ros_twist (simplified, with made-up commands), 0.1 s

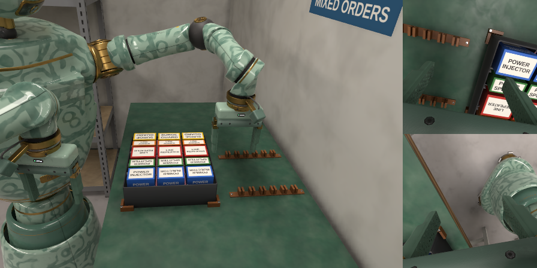R 381 -60 126, 1 0 -100, -76 -64 0, 86. L 549 337 157, -1 -1 -100, -64 -77 1, 94. Base. Camera 910 -203 558, -58 65 -49, 73 68 5

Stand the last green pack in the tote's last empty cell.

right_twist: {linear: {x: 0.000, y: 0.000, z: 0.000}, angular: {x: 0.00, y: 0.00, z: 0.00}}
right_gripper: {position: 0.086}
left_twist: {linear: {x: 0.078, y: 0.062, z: 0.001}, angular: {x: 0.00, y: 0.00, z: 0.00}}
left_gripper: {position: 0.094}
cmd_vel: {linear: {x: 0.000, y: 0.000}, angular: {z: 0.00}}
